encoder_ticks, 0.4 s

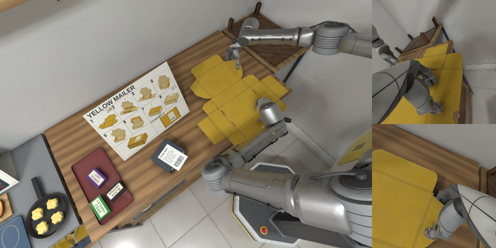R joints 61 22 -65 42 71 -62 43, 757 -166 34, -45 23 -86, 87 -12 -49, 59, tips 12 13 134, 25 89 136, 7 89 135, -11 89 131. L joints 35 26 -83 111 8 -59 51, 432 -69 18, 0 -1 -100, -65 76 -1, 51, tips 13 -15 135, 25 -83 135, 7 -82 135, -11 -83 131. Torso joints 837. Base. Camera 258 496 916, 37 -22 -90, -59 -80 -5
2743,2295,1306,2521,2854,1347,2537,59,12,13,134,25,89,136,7,89,135,-11,89,131,2441,2346,1103,3308,2139,1373,2623,51,13,-15,135,25,-83,135,7,-82,135,-11,-83,131,837,0,0,2048

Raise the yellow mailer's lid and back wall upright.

2746,2287,1307,2505,2860,1347,2527,60,13,13,134,26,88,135,7,91,136,-11,90,131,2445,2366,1111,3288,2157,1403,2610,49,13,-18,135,25,-83,136,7,-84,137,-11,-84,131,836,0,0,2048
